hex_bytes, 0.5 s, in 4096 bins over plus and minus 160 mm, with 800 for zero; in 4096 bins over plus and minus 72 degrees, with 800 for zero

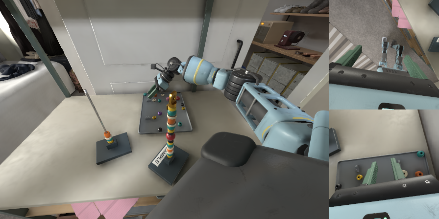R -83 373 573, -67 73 -10, -16 0 99, 35. L -267 176 -62, 0 100 0, 73 0 68, 110. Base. Head -43 40. Camera 463, 0 65 76, 100 0 0

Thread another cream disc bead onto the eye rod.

5FFA6A84E7BC805845AD6800800800800800800000800800800800800
